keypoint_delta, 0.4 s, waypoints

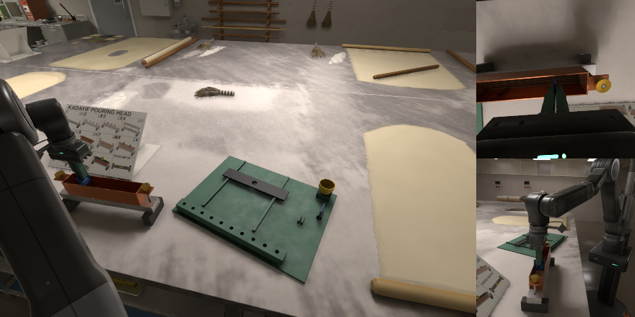R -525 522 593, 0 100 0, -98 0 19, 3. Base. Camera 677, 0 61 79, 100 0 0

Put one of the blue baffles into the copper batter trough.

R501503500495499501504499499 B500500500
